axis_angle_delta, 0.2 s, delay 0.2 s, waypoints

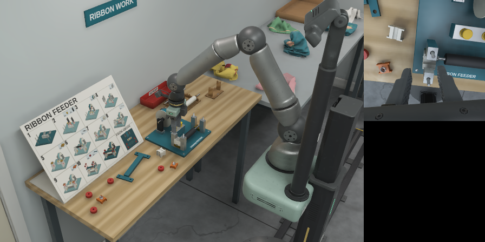R 505 120 131, 1 0 -100, 22 -98 0, 36. Base. Camera -328 1265 1174, 47 -67 -58, -81 -58 1

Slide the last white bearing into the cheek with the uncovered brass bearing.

position: 2.1 3.9 -0.7; rotation: 0.00 0.01 1.00 42.0; gripper: 3.9
base: 0.0 -0.1 0.0
